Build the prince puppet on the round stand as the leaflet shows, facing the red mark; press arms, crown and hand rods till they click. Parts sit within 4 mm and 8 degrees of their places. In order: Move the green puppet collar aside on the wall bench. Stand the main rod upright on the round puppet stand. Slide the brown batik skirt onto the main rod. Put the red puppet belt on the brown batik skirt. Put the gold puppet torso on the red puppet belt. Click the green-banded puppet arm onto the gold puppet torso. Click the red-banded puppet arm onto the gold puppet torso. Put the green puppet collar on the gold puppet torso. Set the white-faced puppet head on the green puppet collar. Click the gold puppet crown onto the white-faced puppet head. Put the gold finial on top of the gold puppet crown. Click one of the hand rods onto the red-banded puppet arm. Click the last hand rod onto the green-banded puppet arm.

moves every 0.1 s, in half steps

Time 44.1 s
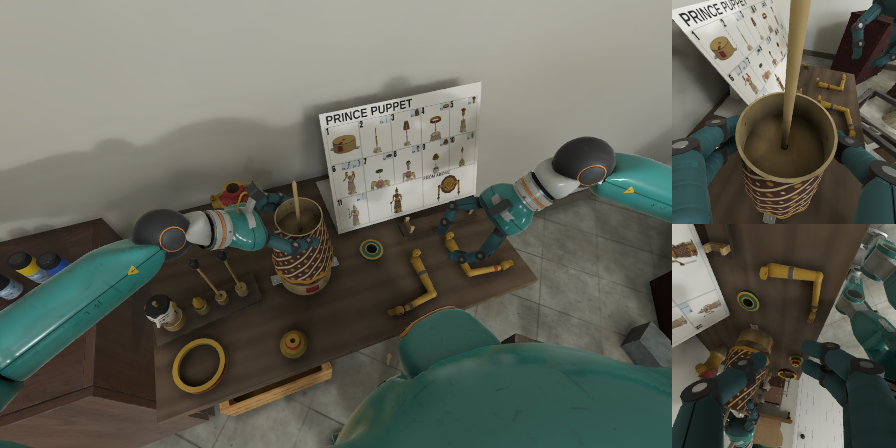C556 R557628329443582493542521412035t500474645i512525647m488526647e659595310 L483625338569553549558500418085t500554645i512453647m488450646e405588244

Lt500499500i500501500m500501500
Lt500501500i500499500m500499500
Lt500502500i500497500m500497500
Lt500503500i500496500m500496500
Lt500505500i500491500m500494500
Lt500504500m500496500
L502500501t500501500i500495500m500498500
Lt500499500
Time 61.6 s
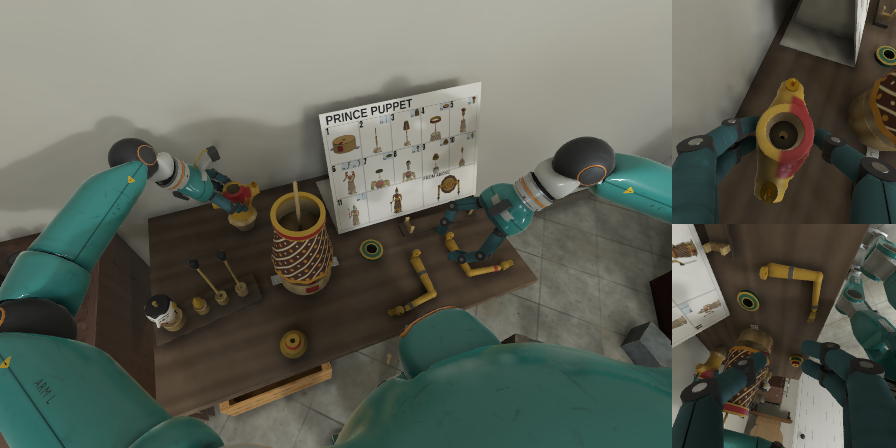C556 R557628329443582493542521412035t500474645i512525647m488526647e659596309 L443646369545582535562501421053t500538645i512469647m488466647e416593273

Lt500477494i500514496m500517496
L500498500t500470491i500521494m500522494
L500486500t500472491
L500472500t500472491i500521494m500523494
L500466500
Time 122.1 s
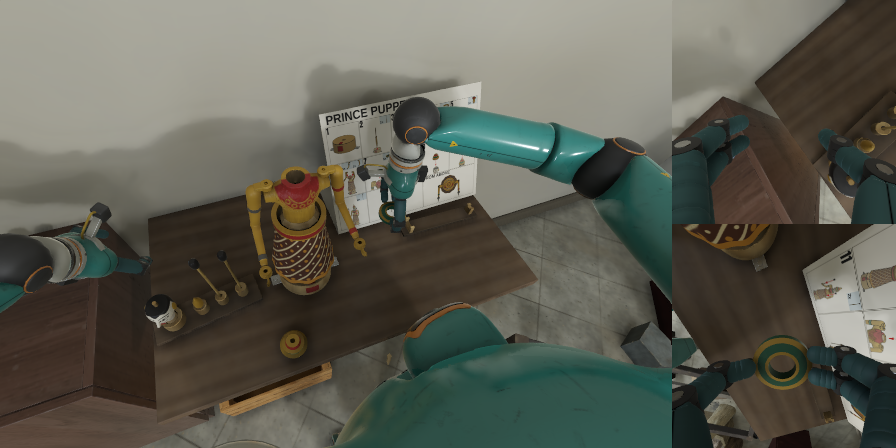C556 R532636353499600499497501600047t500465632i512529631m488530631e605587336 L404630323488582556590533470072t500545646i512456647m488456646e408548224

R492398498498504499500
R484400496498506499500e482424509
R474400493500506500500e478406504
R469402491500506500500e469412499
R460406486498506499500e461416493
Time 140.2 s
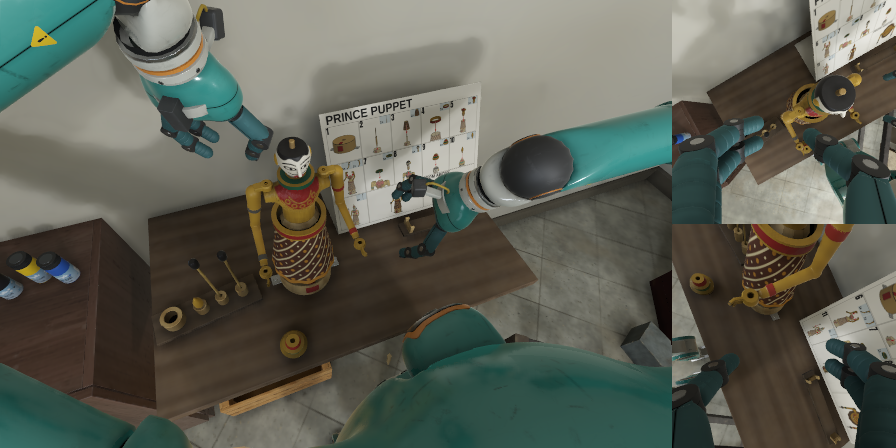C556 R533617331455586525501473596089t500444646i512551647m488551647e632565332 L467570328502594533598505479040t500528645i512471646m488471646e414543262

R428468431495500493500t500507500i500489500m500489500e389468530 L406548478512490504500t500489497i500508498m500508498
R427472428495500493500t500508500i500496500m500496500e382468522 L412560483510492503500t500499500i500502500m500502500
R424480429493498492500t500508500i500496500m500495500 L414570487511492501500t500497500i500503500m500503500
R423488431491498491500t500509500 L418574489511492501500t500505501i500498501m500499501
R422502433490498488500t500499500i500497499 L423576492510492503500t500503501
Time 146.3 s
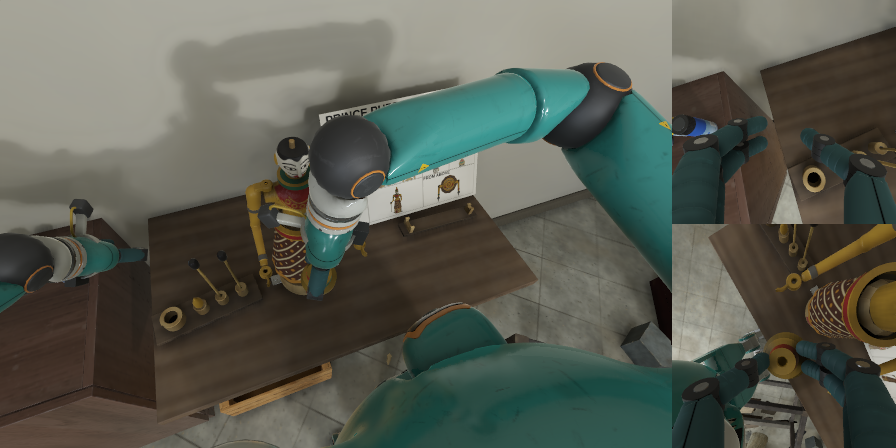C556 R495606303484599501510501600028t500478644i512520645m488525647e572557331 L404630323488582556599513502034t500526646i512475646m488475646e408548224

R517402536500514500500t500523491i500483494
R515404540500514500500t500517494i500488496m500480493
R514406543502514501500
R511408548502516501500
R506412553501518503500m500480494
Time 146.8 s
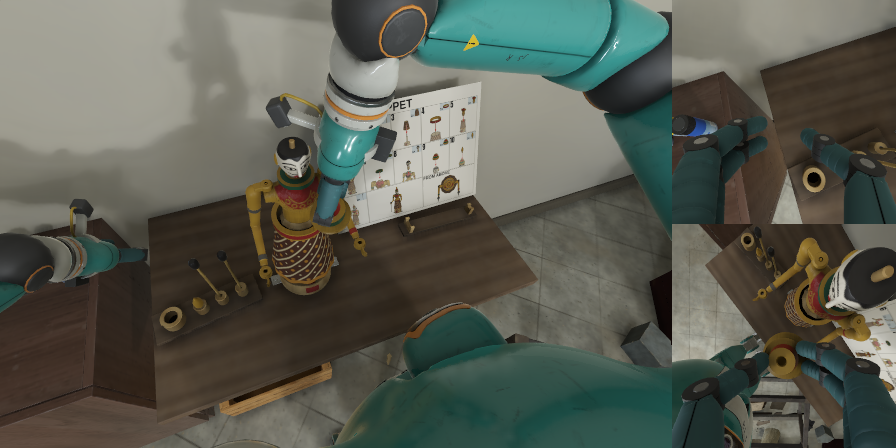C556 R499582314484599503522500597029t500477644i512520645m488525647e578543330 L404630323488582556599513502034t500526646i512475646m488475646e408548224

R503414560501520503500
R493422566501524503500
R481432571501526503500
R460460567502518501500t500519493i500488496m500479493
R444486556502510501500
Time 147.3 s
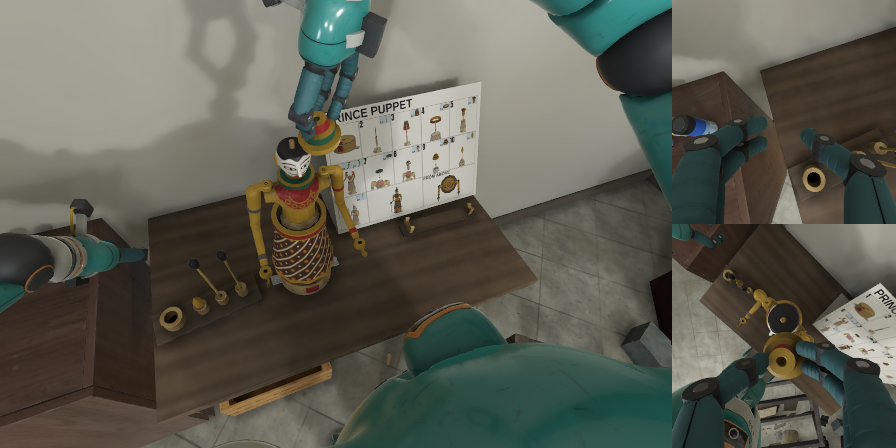C556 R493563334482598507542501591029t500477644i512520645m488525647e574534324 L404630323488582556599513502034t500526646i512475646m488475646e408548224

R445506532t500522492i500485495m500477492
R460516508t500525490i500483494m500475491
R478514500t500524491i500484494
Rt500517494i500489496m500480493
hold
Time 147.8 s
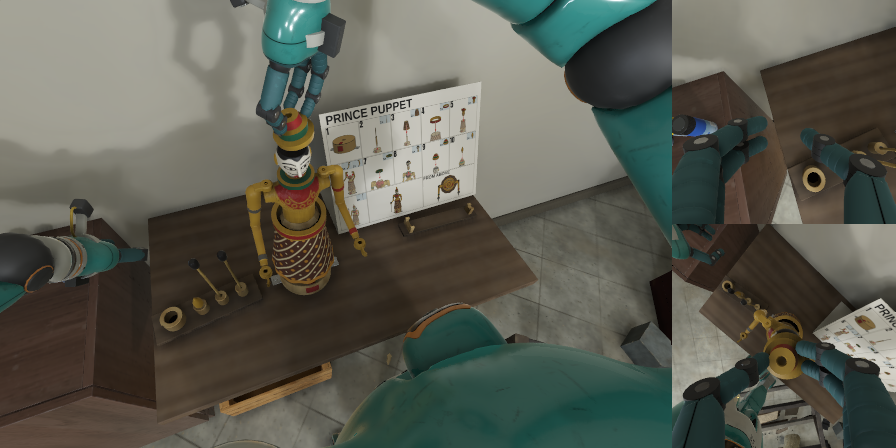C556 R486565336482598508543500590029t500477644i512520646m488525647e565535321 L404630323488582556599513502034t500526646i512475646m488475646e408548224

hold
R500500500497500505500
R501500503494500511500
R502500505493500514500
R503500504492500516500
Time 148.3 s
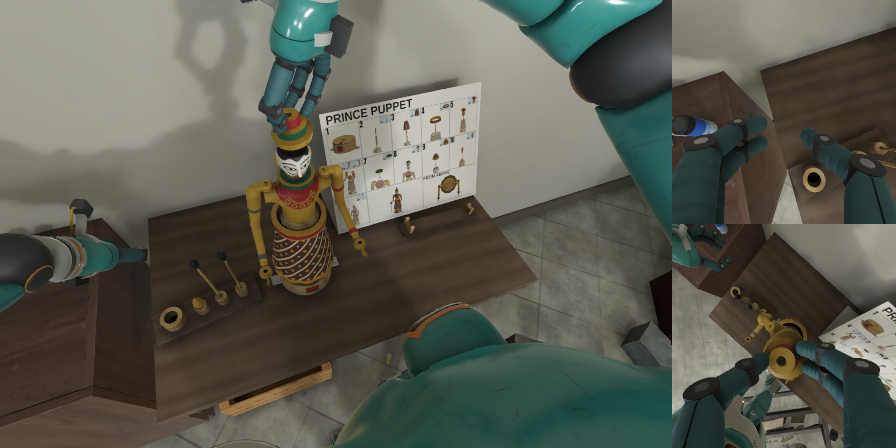C556 R486565337474596504543508590029t500477645i512520646m488525647e568537323 L404630323488582556599513502034t500526646i512475646m488475646e408548224

R503500504492500516500
R501500503494500512500
R499500502495500506500
hold
R500500500500500500500
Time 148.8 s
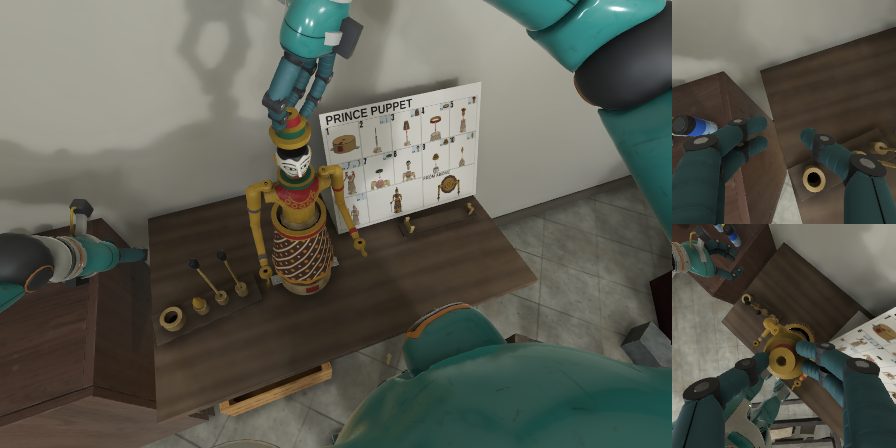C556 R486565337467594499542515590029t500477645i512520646m488525647e572540326 L404630323488582556599513502034t500526646i512475646m488475646e408548224

hold
hold
R502500501499500502500
R502502501501500503500
R500508500501500503500
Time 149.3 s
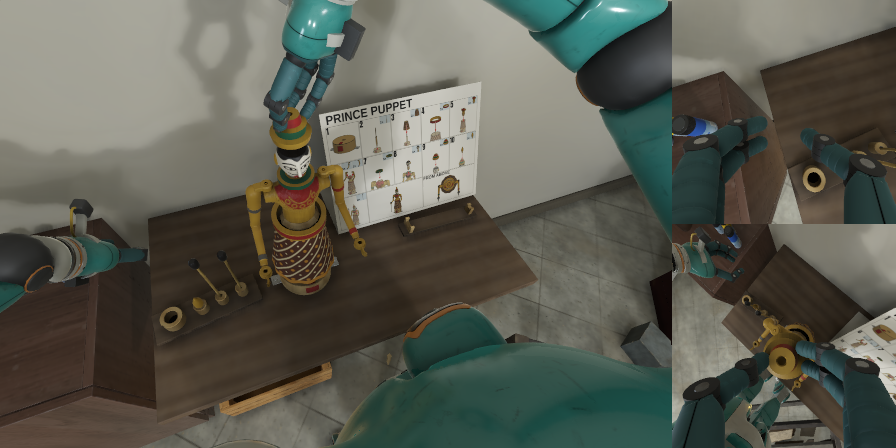C556 R486565337466594500542515590029t500477645i512520646m488525647e573540327 L404630323488582556599513502034t500526646i512475646m488475646e408548224

R500512500
R500514500
R500514500
hold
hold
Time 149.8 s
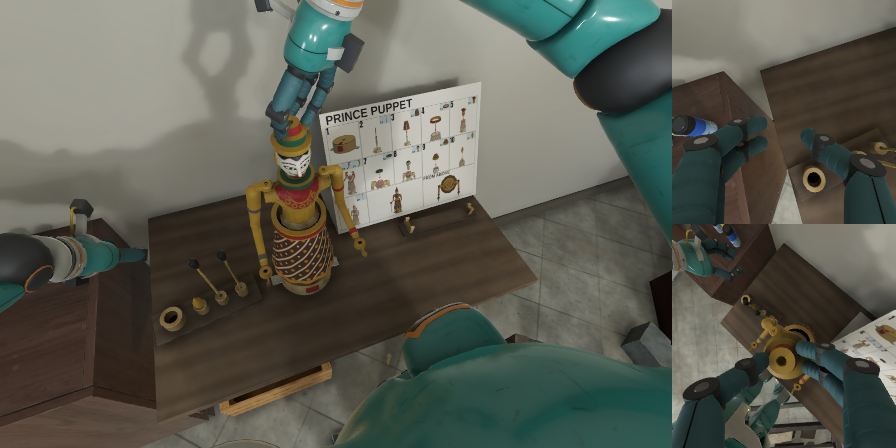C556 R486568337465594500541515590029t500477645i512520646m488525647e574542328 L404630323488582556599513502034t500526646i512475646m488475646e408548224

R500500500
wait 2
R500506500
R500512500
R500518500
R500522500t500521492i500487495m500478492
R499528502t500524491i500485495m500476491
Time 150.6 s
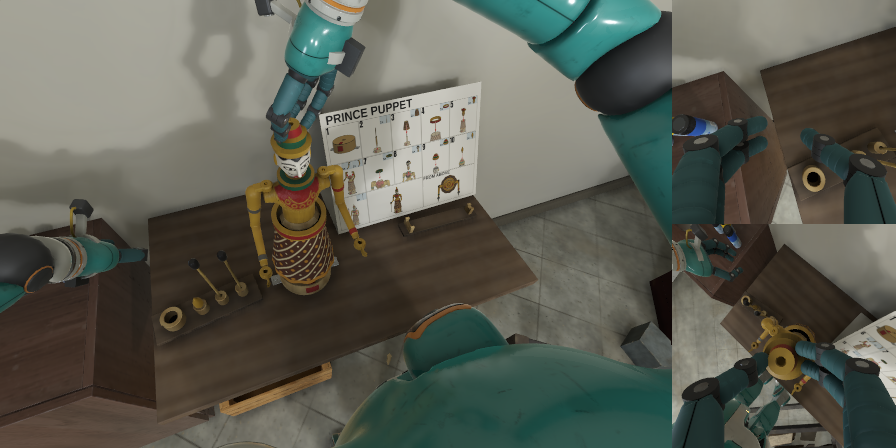C556 R486569337464593500541515590029t500476645i512520645m488525646e575542329 L404630323488582556599513502034t500526646i512475646m488475646e408548224

R498532504t500528487i500482493m500476492
hold
R499530502
R499520502t500527488
R497508501
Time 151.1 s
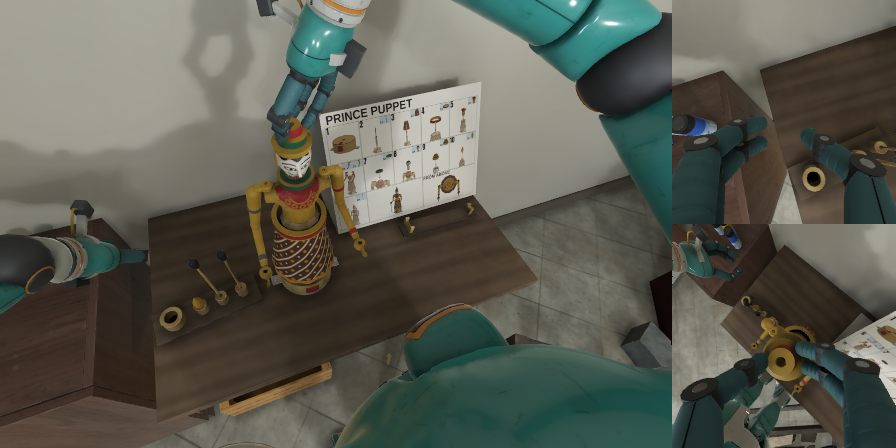C556 R486569337464593500541516590028t500477644i512520645m488525646e575543329 L404630323488582555599513502034t500526646i512475646m488475646e408548224

R497498501
R497490501
R500488500
R501492498t500521492i500486495m500480493
Rt500518494i500488496m500482494
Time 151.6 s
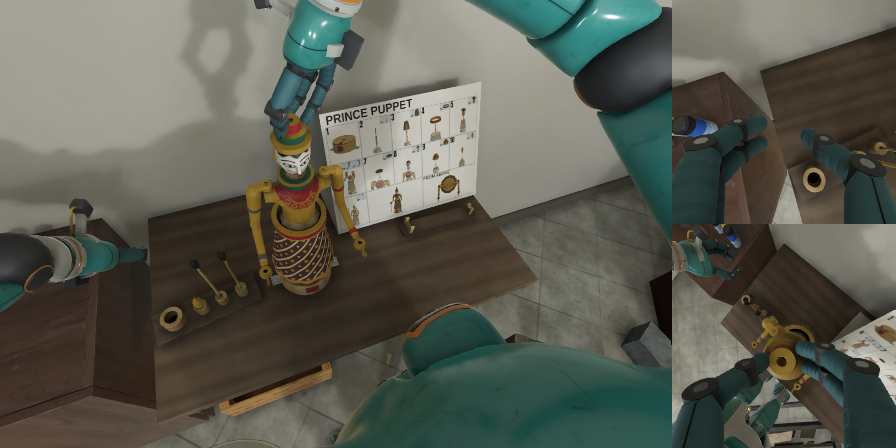C556 R486567337465594500541515590028t500477644i512520645m488525647e574541328 L404630323488582556599513502034t500526646i512475646m488475646e408548224

hold
hold
hold
R500492500
R500486500
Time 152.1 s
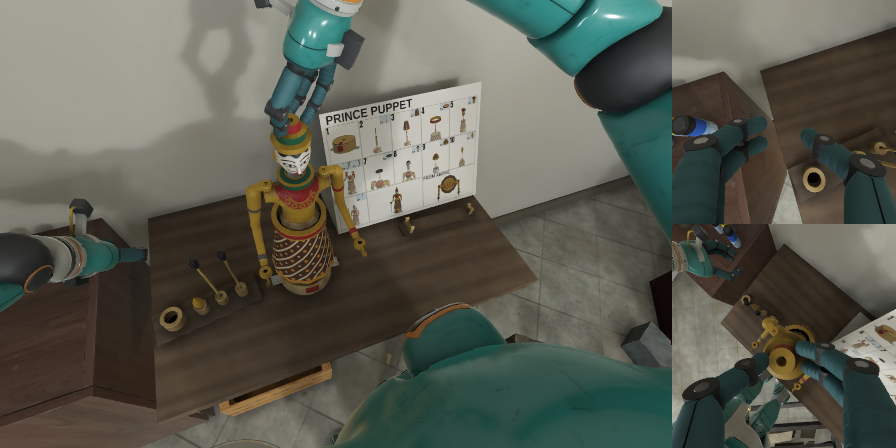C556 R486567337465594500541515590029t500477644i512520646m488525647e574541328 L404630323488582556599513502034t500526646i512475646m488475646e408548224

R500494500
R500510500
R500518500
R502518501
R502516501502502501500
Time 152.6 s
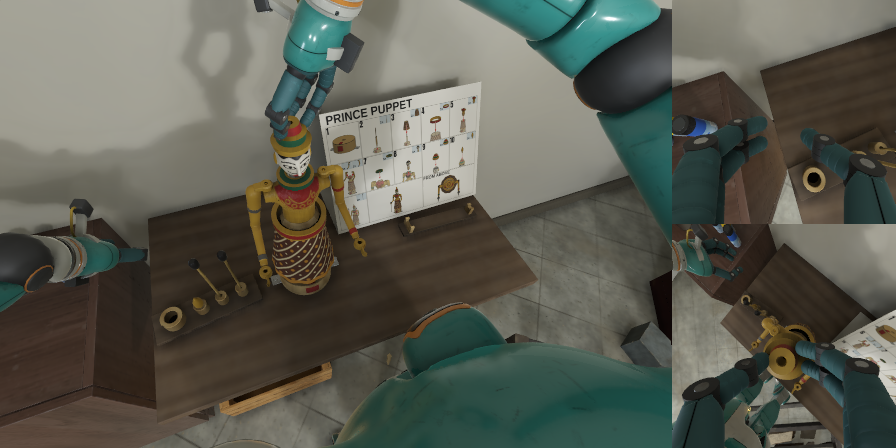C556 R486569337465594500541515590029t500477644i512520646m488525647e575542328 L404630323488582556599513502034t500526646i512475646m488475646e408548224

R500516500t500522491i500486495m500479493
R500522500500500500500t500524490i500484494m500477492
R502530501t500527488i500482493m500475491
R501536503498500499500m500476492
R501540503
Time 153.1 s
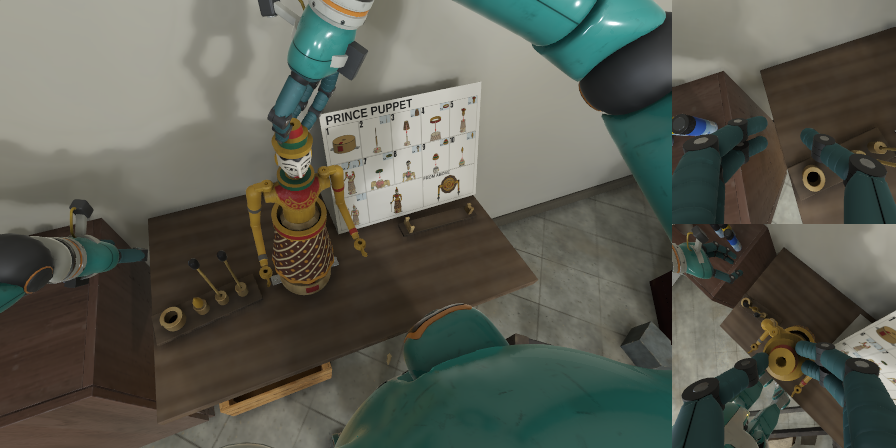C556 R486569337462593502542515590028t500477644i512520645m488525646e577543329 L404630323488582556599513502034t500526646i512475646m488475646e408548224

R499542502
R496540503
R498530504
R498522504
R496512503
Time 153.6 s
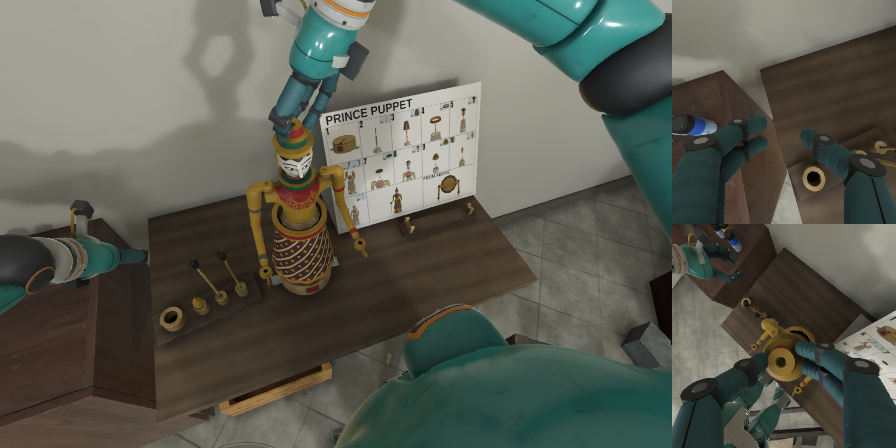C556 R487569337463593501542516590028t500477644i512519645m488525646e577543329 L404630323488582555599513502034t500526646i512475646m488475646e408548224

R497502501
R498494499
R498488499
R500488500
Ri500481492m500474491
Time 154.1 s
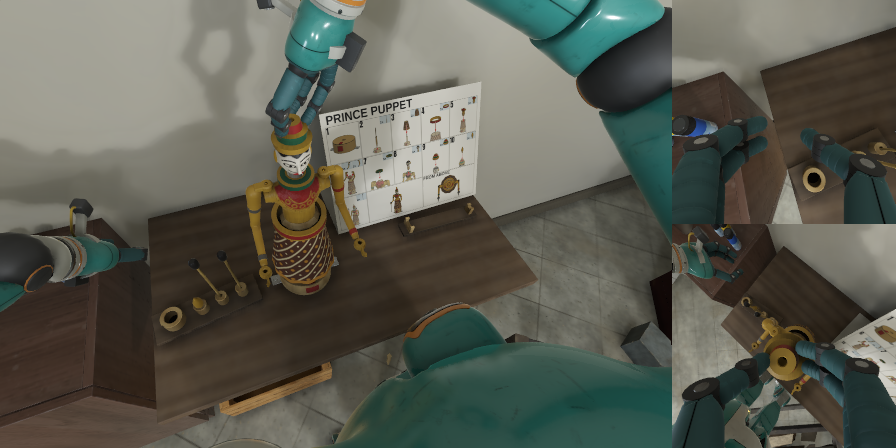C556 R486567337464593501542515590028t500478644i512520646m488526647e575541328 L404629323488582556599513502034t500526646i512475646m488475646e409548224

R500500500
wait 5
R499502502
hold
R500502500
hold
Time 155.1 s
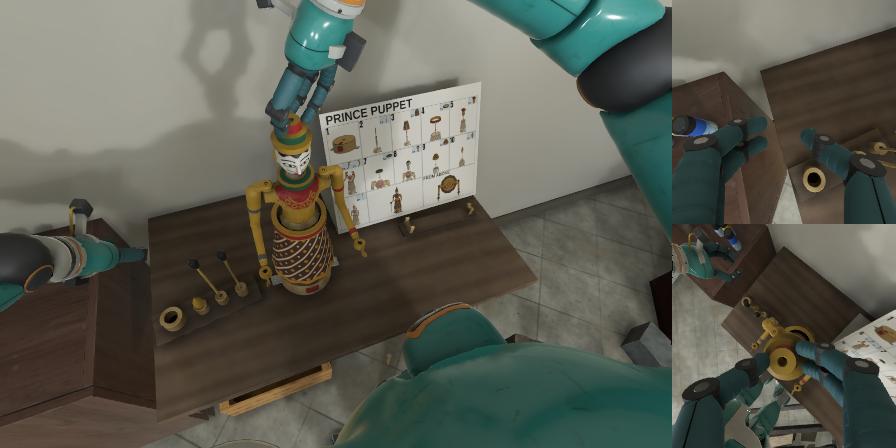C556 R486567337464593501542515590028t500478644i512520646m488526647e575541328 L404630323488582556599513502034t500526646i512475646m488475646e408548224

hold
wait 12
R500492500
R500486500
R500496500
R501510498
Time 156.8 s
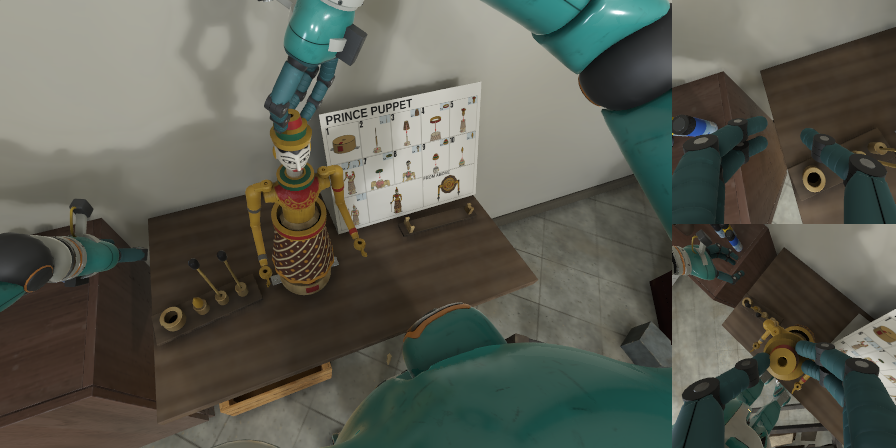C556 R486566337464593501542515590028t500478644i512520646m488526647e575541328 L404630323488582556599513502034t500526646i512475646m488475646e408548224

R502518501502500501500
R502518501t500525489m500474490
R501518498
R501518498t500520493i500485494m500478492
R500526500i500486495
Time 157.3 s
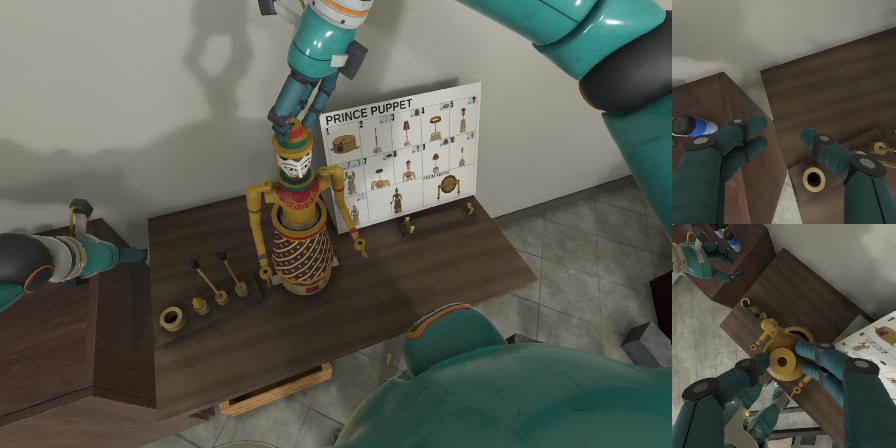C556 R486569337463593502541515590028t500477644i512520645m488525646e577543329 L404630323488582556599513502034t500526646i512475646m488475646e408548224

R499534502498500499500t500523491i500484494m500476492
R501540503t500527488i500482493m500476492
R501546503
hold
hold
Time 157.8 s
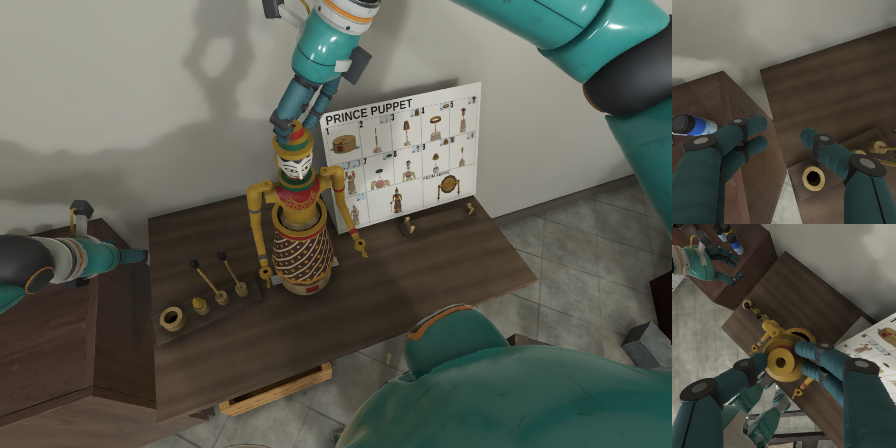C556 R487570336461592502541516590028t500476644i512519645m488524646e578544330 L404630323488582555599513502034t500526646i512475646m488475646e408548224

R497502505500500500500 L498502504
hold
hold
R499504497
hold
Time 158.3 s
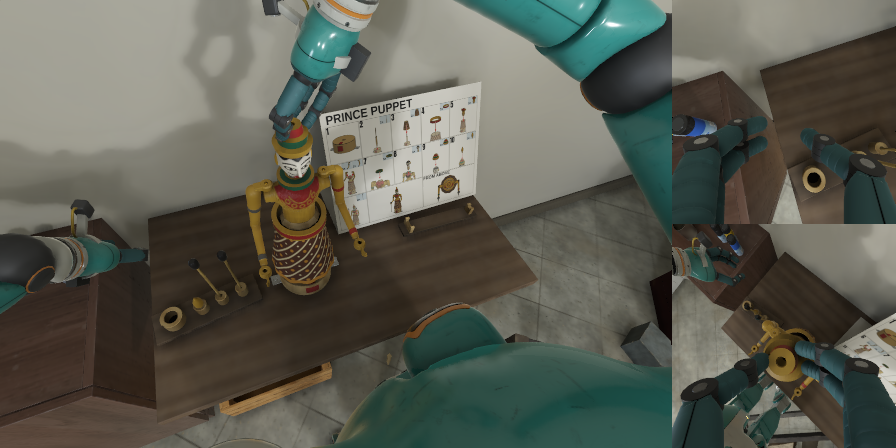C556 R486569337460592502541516590028t500477644i512519645m488525646e578543330 L404630323488582556599513502034t500526646i512475646m488475646e408548224

hold
R496506503
R495506502t500520493i500486495m500481494
R495506502t500507498i500495499m500493499
Rt500499500i500501500m500501500
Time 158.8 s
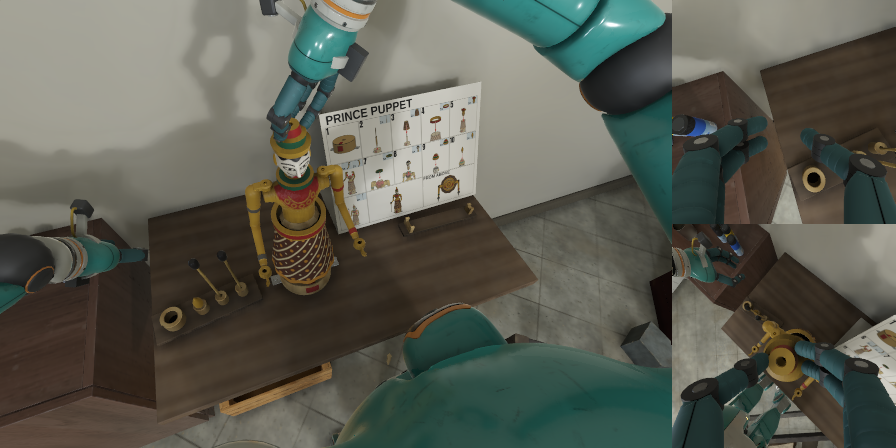C556 R486569337460592502541516590029t500477644i512519646m488525646e578543330 L404630323488582556599513502034t500526646i512475646m488475646e408548224

Rt500498500i500503500m500502500
Rt500497500i500504500m500503500
Rt500497500i500505500m500504500
Rt500493501i500511501m500506500
Rt500491501
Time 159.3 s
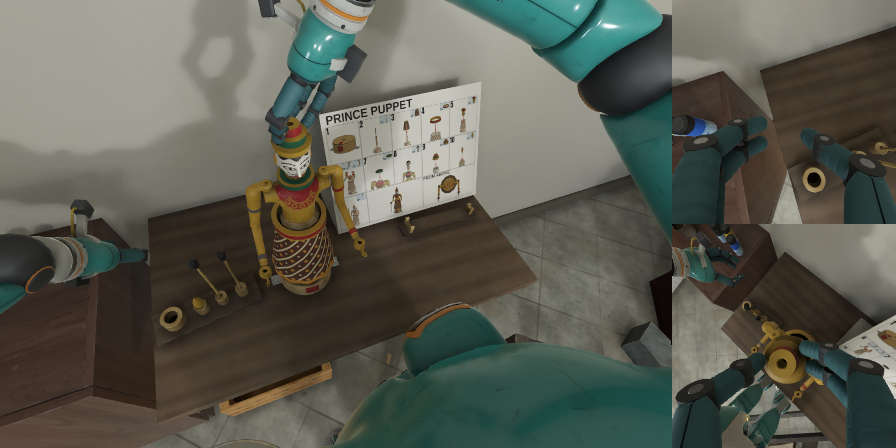C556 R485570337461592502541516590039t500472644i512525646m488530646e577544330 L404630323488582556599513502034t500526646i512475646m488475646e408548224

Rt500494501m500502500
Rt500498501
R500500500
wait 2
R503478499 L516508490
R508456497 L536518478498500499500
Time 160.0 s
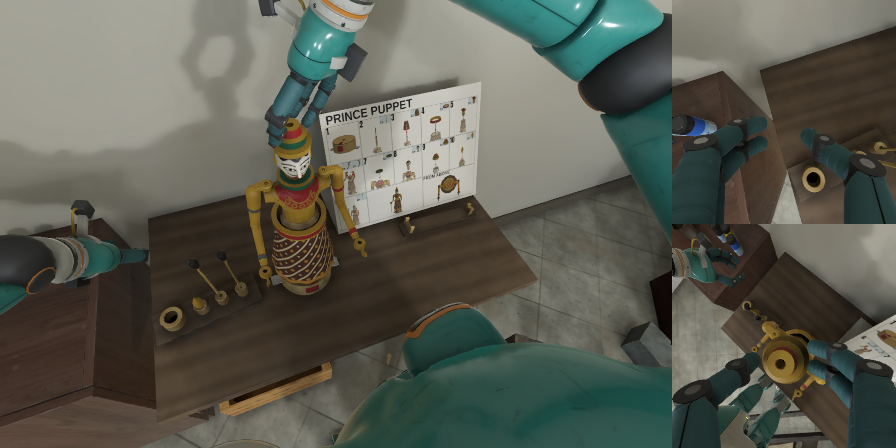C556 R486568337461592502541516590048t500467646i512532647m488532646e577543329 L405631322488582556599513502034t500526646i512475646m488475646e409548223

R526440502503502504500 L553528467492500498500
R546440511505502507500 L566538460486500497500
R573454520511504513500 L573546459480500494500
R592472527518508518500 L571552463474502493500
R601490528520510522500 L565556471471502494500
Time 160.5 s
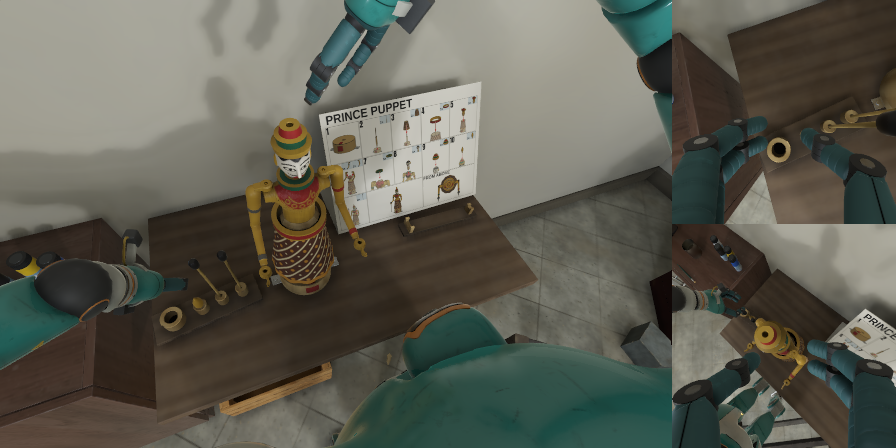C556 R498555340454588510543512590048t500467646i512532647m488532646e594539331 L421640313491589546599510501034t500526646i512475646m488475646e407550226

R601504523521508524500 L553556480472502492500
R603516520523508525500 L532550490479500493500
R603522518524510524500 L514536498484500496500
R604524513520508522500 L504518502
R604524512516506517500
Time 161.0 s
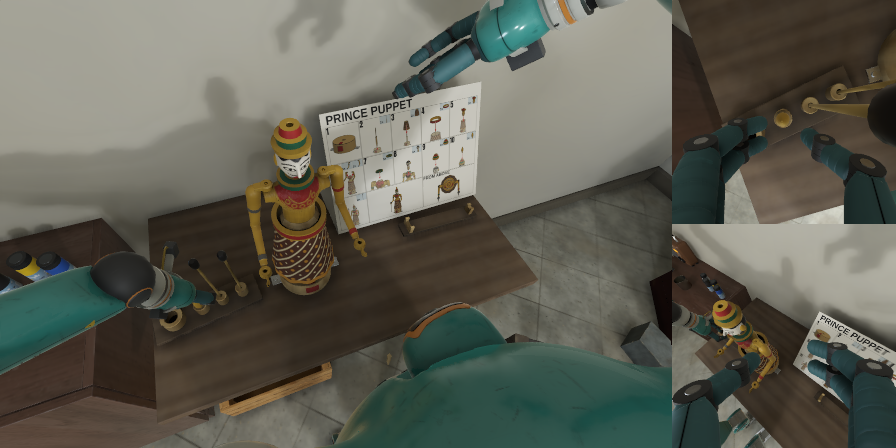C556 R526557346437571532549504587048t500467646i512532647m488532646e633550328 L431653309496596527600505498034t500526646i512475646m488475646e405558236

R602520512513506514500 L500500500498500499500
R593514512511504513500
R573510511509502509500e582512434
R550506508506502505500
R523502503
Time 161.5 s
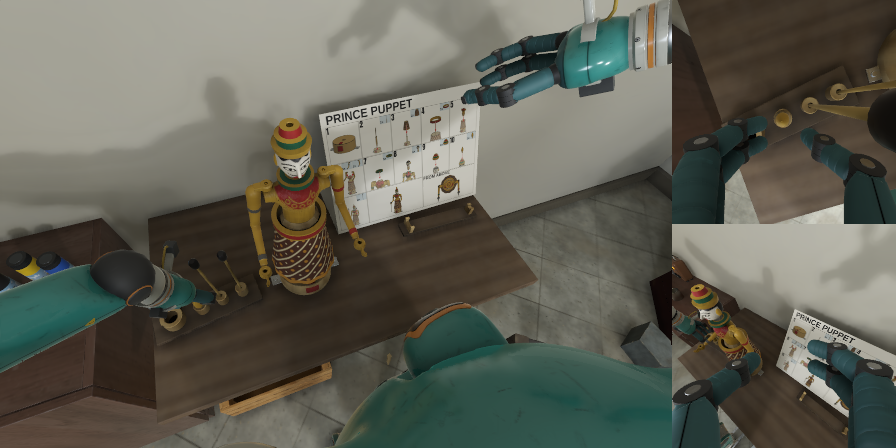C556 R551561349431558543552500585048t500467646i512532647m488532646e658556312 L431653310496596526600505498034t500526646i512475646m488475646e405558236

hold
R501500503
hold
L500502500
L499516502
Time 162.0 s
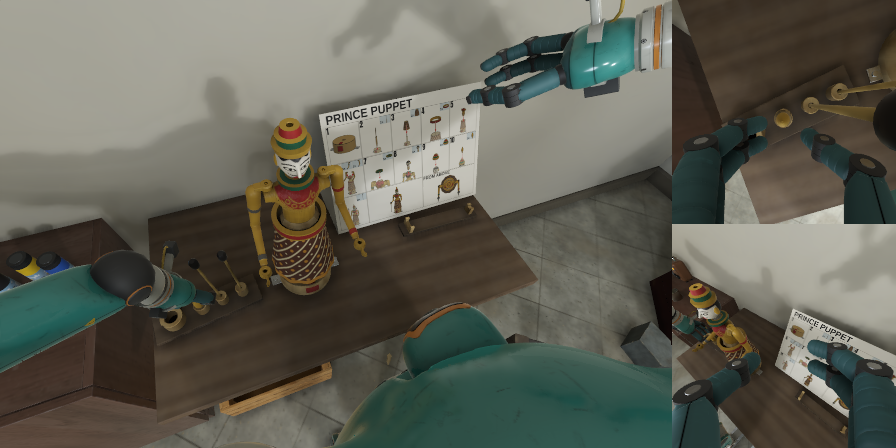C556 R552561349431558543552500585048t500467646i512532647m488532646e659556311 L431653310496596526600505498034t500526646i512475646m488475646e405558236

R498500499 L499530506
L497536510499500502500
L499536511t500496500i500503500m500503500
L499532506t500495500i500504500m500504500
L500526504t500495500
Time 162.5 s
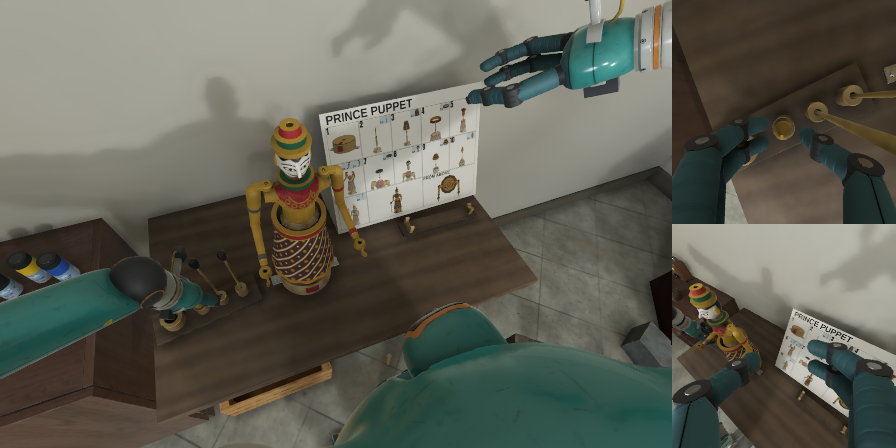C556 R551561349431558543552500585048t500467646i512532647m488532646e659556311 L430662312495597526600505498029t500523646i512477646m488477646e404564241

L500514504t500495500i500504500m500504500
Lt500495500i500504500m500504500
L500500500t500495500i500504500m500504500
Lt500495500i500504500m500504500
Lt500495500i500504500m500504500
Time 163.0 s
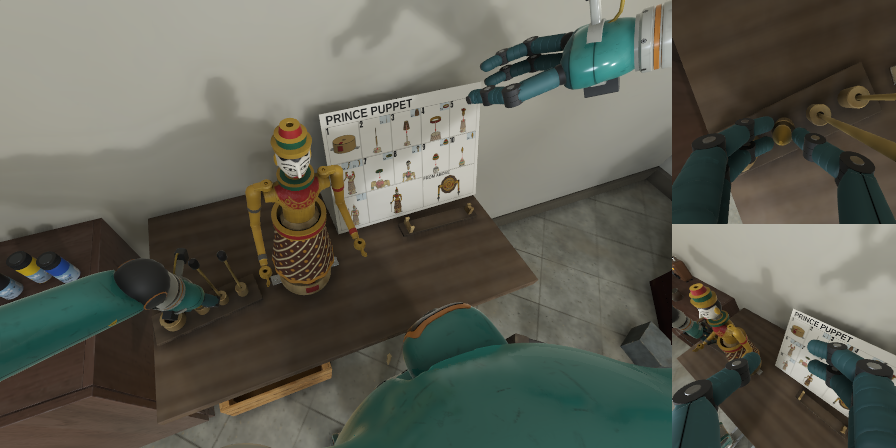C556 R551561349431558543552500585048t500467646i512532647m488532646e659556311 L430664312495596526600505498017t500516646i512482646m488483646e404566242

Lt500495500i500504500m500504500
Lt500499500i500504500m500504500
Lt500501499i500504500m500504500
Lt500496499i500501500m500501500
Lt500492497i500502499m500502499
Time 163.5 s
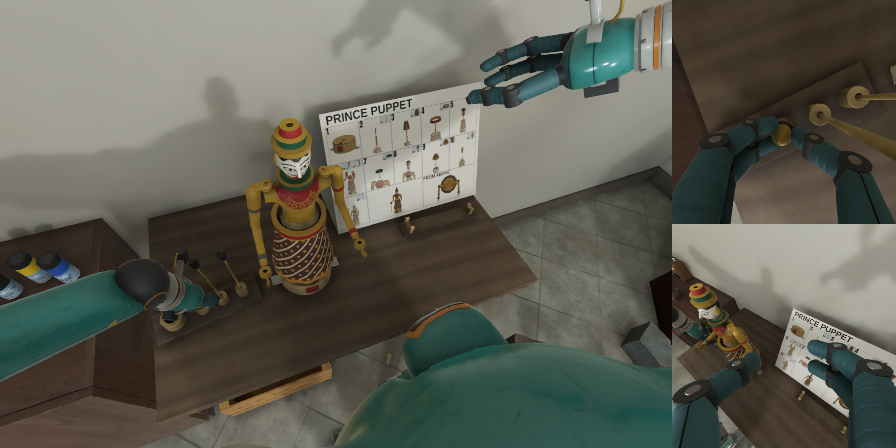C556 R551561349431558543552500585048t500467646i512532647m488532646e659556311 L430664312495596526600506498012t500515646i512486647m488486647e404566242

Lt500488496i500504498m500504498
Lt500490496i500505498m500505498
Li500506498m500506498
hold
L499488502
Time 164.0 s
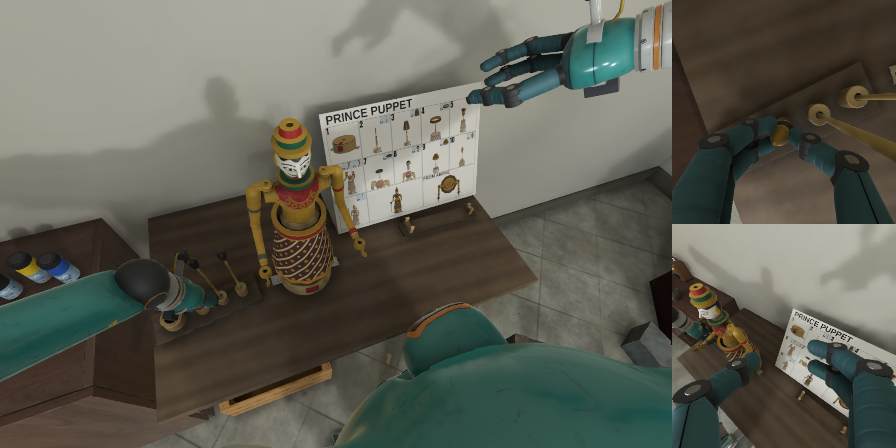C556 R551561349431558543552500585048t500467646i512532647m488532646e659556311 L430664312495596526600505498010t500512645i512485646m488485646e404566242

L499474502
L500468500
L500472500
L500486500
L500496500
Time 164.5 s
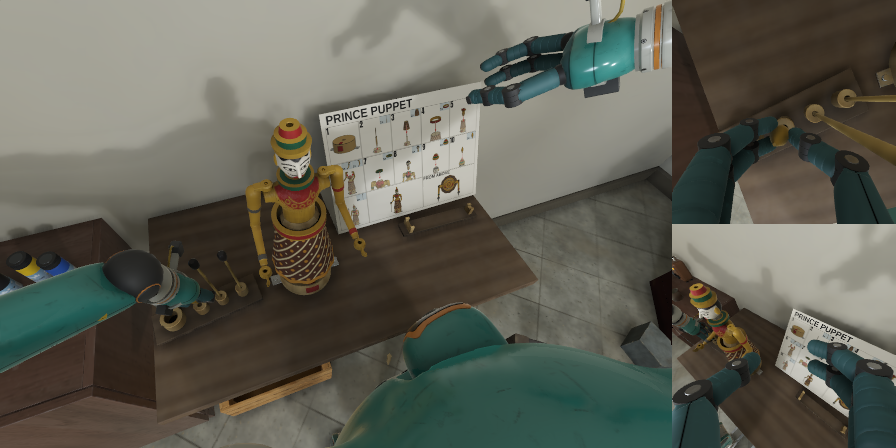C556 R551561349431558543552500585048t500467646i512532647m488532646e659556311 L430657312495596526600506498010t500512645i512485646m488485646e405562240

hold
hold
L488482496
L477462492500502500500
L473438491500504500500
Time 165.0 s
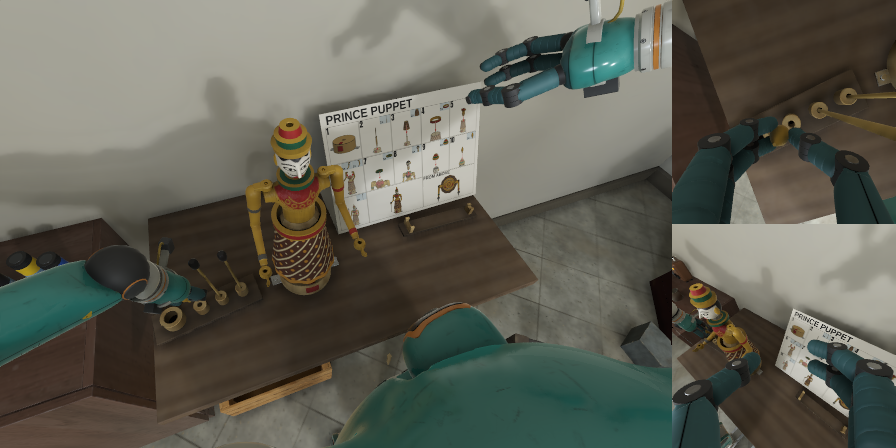C556 R551561349431558543552500585048t500467646i512532647m488532646e659556311 L427652311496596526600505497010t500512645i512485646m488485646e405559237

L477418492498504499500t500492497m500507497
L489406499
L503400504498502499500
L515402510498504499500
L524402515498504499500
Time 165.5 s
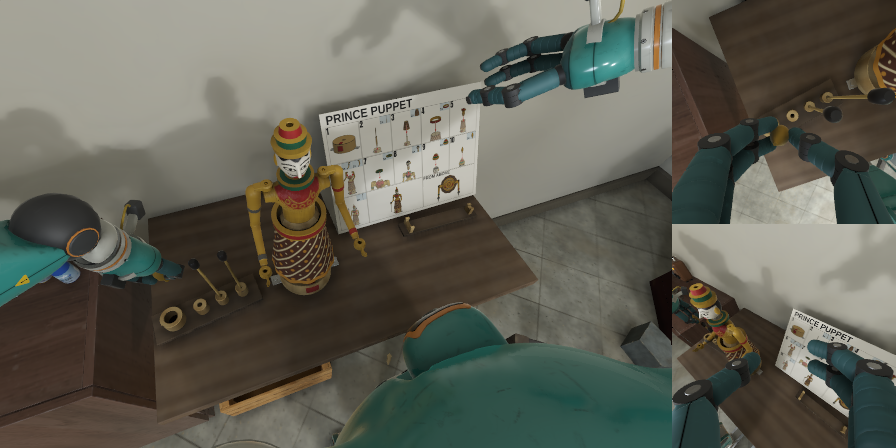C556 R551561349431558543552500585048t500467646i512532647m488532646e659556311 L426628311497597525600505494010t500512645i512485646m488486646e408549228

L532406517
L536408517498502499500
L542410519497504501500
L544414523
L548416525500502500500e503494551
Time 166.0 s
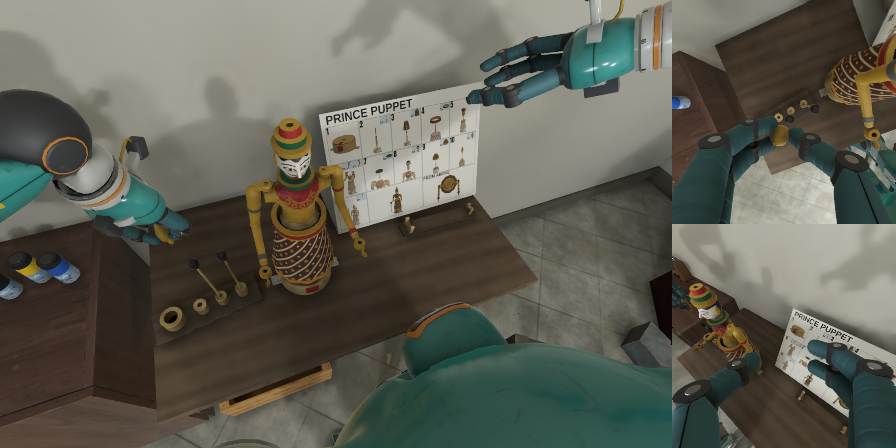C556 R551561349431558543552500585048t500467646i512532647m488532646e659556311 L439600317498597524600504492010t500512645i512485646m488486646e407549234

L551416524e503494556
L554416526500502500500e506496566
L556424527498504499500e509494577
L561422530e518486579
L564424529498502499500t500493497i500507497
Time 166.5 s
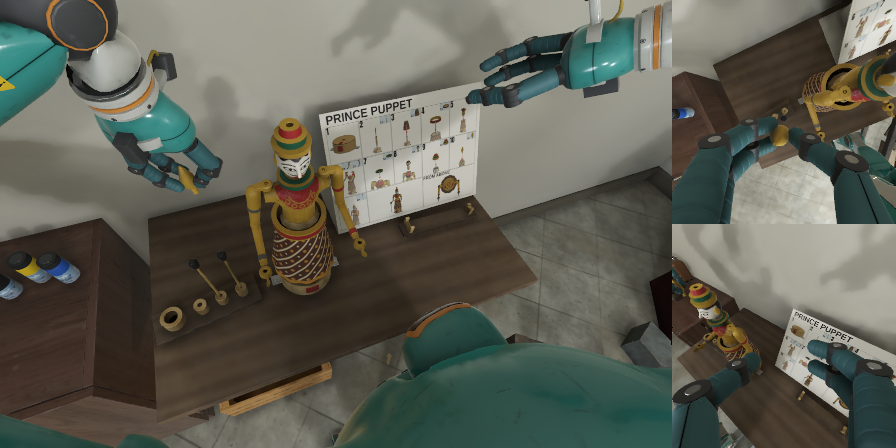C556 R551561349431558543552500585048t500467646i512532647m488532646e659556311 L454578324499597524599504489010t500512645i512485646m488486646e410546253

L566430530
L569430532500502500500
L572434531500504500500e547466574
L574442532498504499500e554454562
L576454531498504499500e557448550
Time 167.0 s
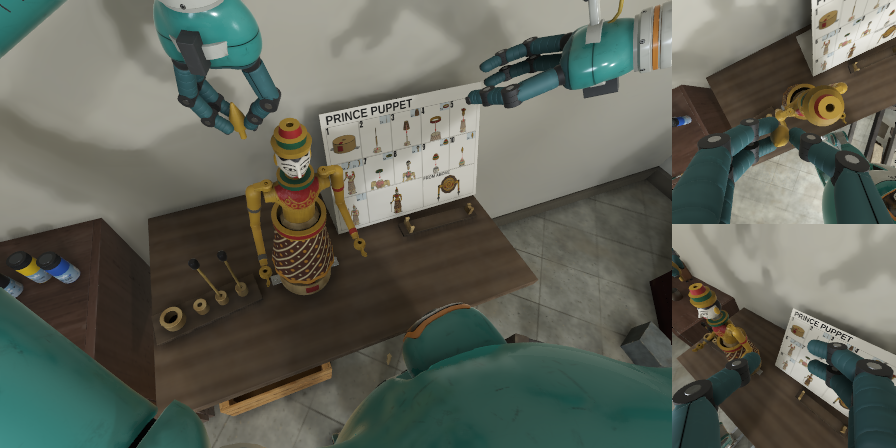C556 R551561349431558543552500585048t500467646i512532647m488532646e659556311 L474560332500598522599503486009t500513645i512486646m488486646e422538274

L576466531501504498500e554452539
L561488525501504498500e540474532
L541502517
L520502508
hold
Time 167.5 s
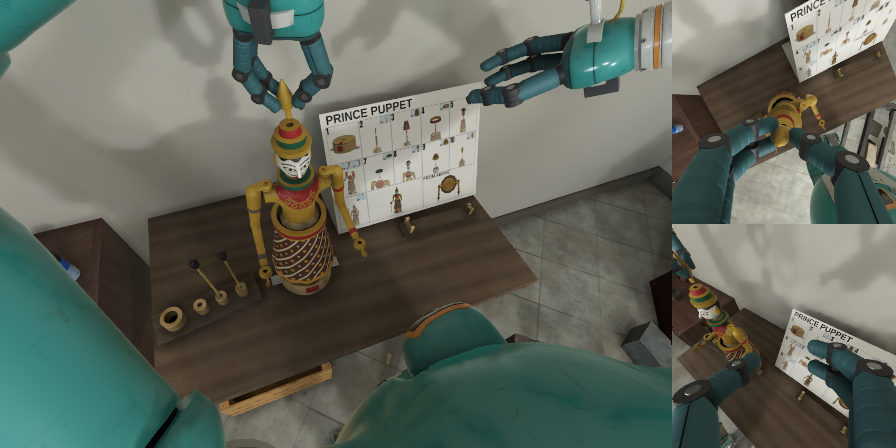C556 R551561349431558543552500585048t500467646i512532647m488532646e659556311 L486558337501598522599503484009t500513645i512486646m488486646e432531282

hold
L500500500
hold
L502504501498500504500
L503506499498500508500
L503506499499500511500
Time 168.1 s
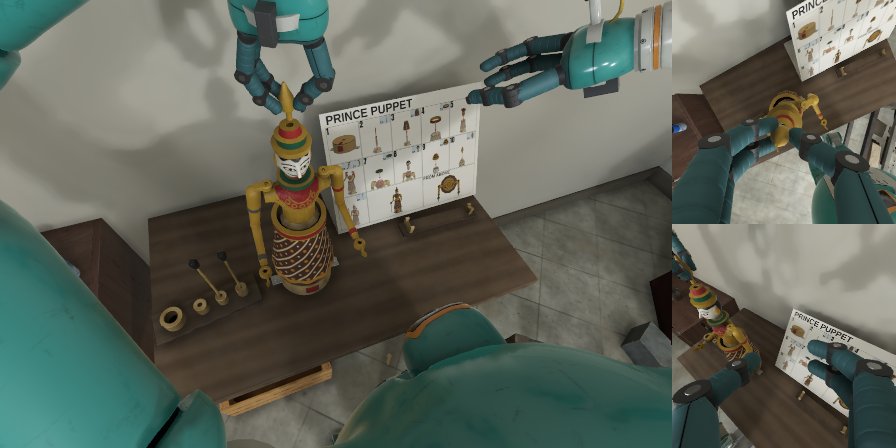C556 R551561349431558543552500585048t500467646i512532647m488532646e659556311 L487558337498598521599506484009t500513645i512486646m488486646e433531283

L503506499499500511500e512486502
L503506499
L501502498499500502500
hold
L499500502
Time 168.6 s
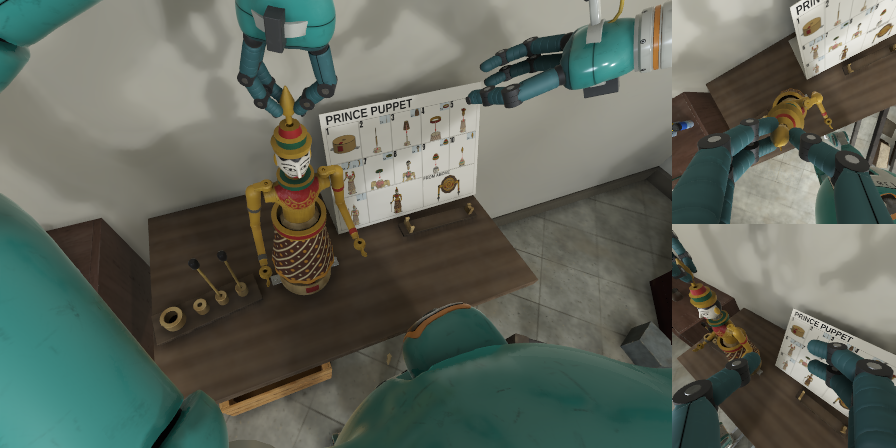C556 R551561349431558543552500585048t500467646i512532647m488532646e659556311 L487560337494598520598510484009t500513645i512486646m488486646e434529283

hold
hold
L500502500
L500508500
L499512502
L500514500
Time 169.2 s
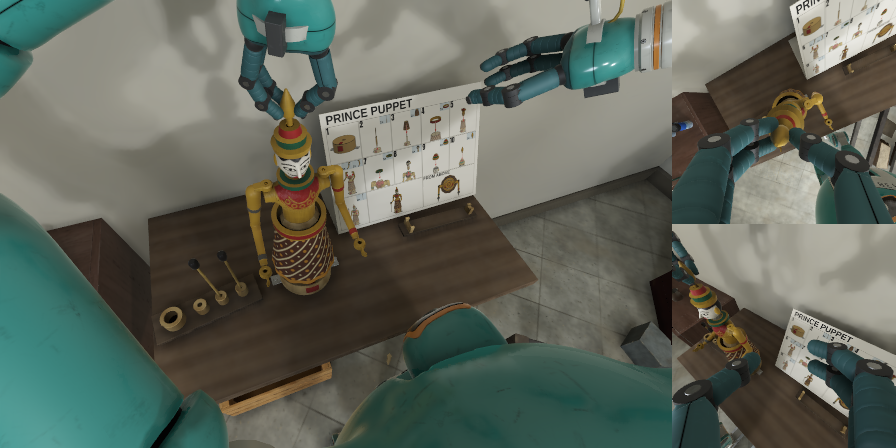C556 R551561349431558543552500585048t500467646i512532647m488532646e659556311 L487561337494598520598510484009t500513645i512486646m488486646e434530283

L500514500
L500512500
L500512500
L500508500
hold
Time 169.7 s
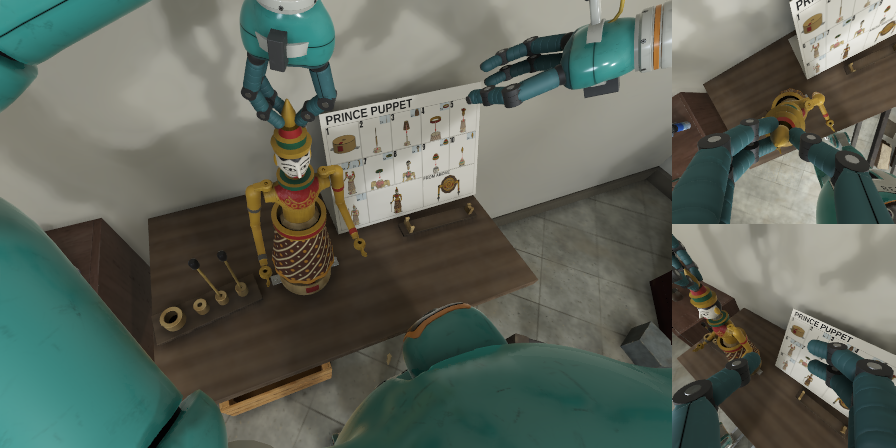C556 R551561349431558543552500585048t500467646i512532647m488532646e659556311 L487564337494598520598510484009t500513645i512486646m488486646e433531283

hold
Lt500494498i500504498m500505498
Lt500498500i500501500m500502500
Lt500501500i500499500m500499500
Lt500502500i500498500m500498500
Lt500503500i500497500m500496500
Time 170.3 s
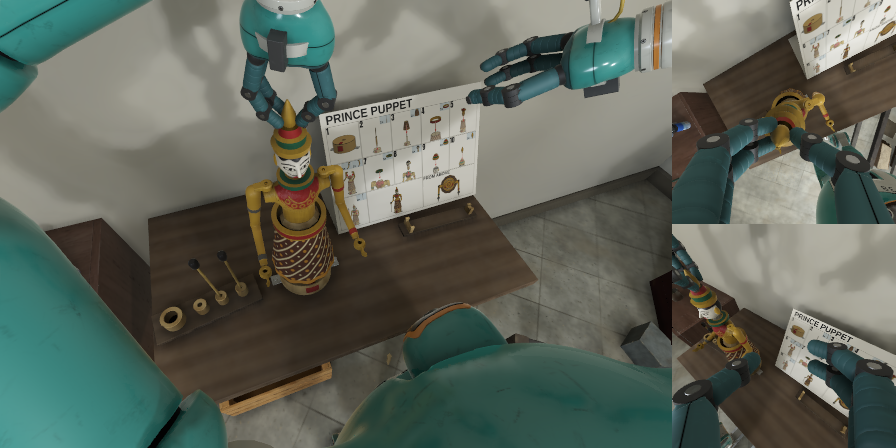C556 R551561349431558543552500585048t500467646i512532647m488532646e659556311 L487564337494598520598510484012t500514646i512485646m488485646e433531283

Lt500504500i500496500m500495500
Lt500507499i500493500m500493500
Li500496500m500497500
Lt500505500
hold
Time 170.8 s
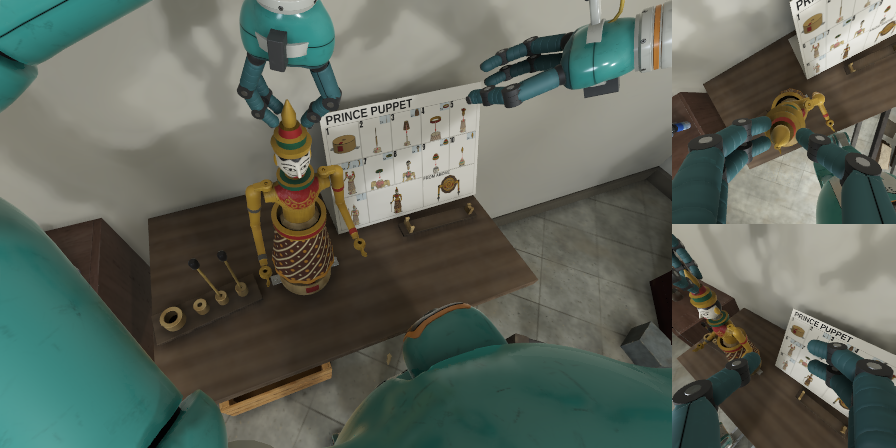C556 R551561349431558543552500585048t500467646i512532647m488532646e659556311 L487564337494598520598510484025t500521645i512479646m488479646e433531283

hold
hold
L501480494
L498458487t500503500i500496501m500496501
L490450479497504501500e504466475
L480460474495504502500m500497500e496460460
